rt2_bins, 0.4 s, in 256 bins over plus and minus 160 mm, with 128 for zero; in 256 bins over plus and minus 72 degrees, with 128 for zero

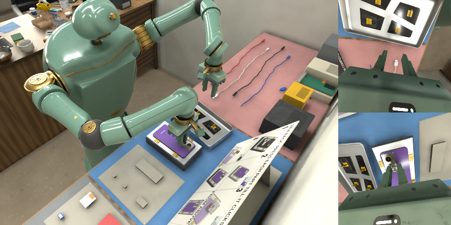R 582 10 78, -1 0 -100, 0 -100 0, 16. L 513 270 108, 0 -1 -100, -99 15 0, 40. Base. Camera 901 -401 790, -46 50 -73, 74 67 -1

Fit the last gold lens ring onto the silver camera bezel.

0 130 136 126 128 128 128 227 128 128 128 128 128 128 162 128 128 128
